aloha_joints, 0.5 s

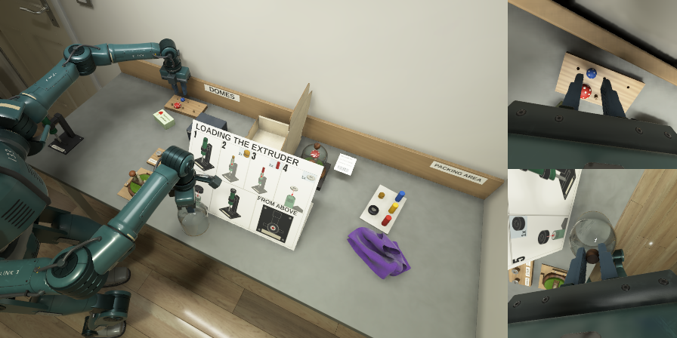R joints 101 12 -92 65 -79 94 -126, 543 -41 156, -2 1 -100, 0 -100 -1, 20. L joints 102 64 -113 56 -83 81 -122, 500 586 70, 4 8 -100, 92 -39 1, 29. Torso joints 308. Base. Camera 658 -515 939, 9 59 -80, 99 -14 0
[1.782, 1.114, -1.965, 0.969, -1.447, 1.407, -2.134, 0.26, 1.756, 0.204, -1.610, 1.133, -1.384, 1.647, -2.207, 0.18, 0.308, 0.000, 0.000, 0.000]

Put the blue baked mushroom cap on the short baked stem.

[1.741, 1.109, -1.990, 0.968, -1.424, 1.344, -2.131, 0.26, 1.753, 0.205, -1.611, 1.136, -1.386, 1.643, -2.206, 0.00, 0.310, 0.000, 0.000, 0.000]
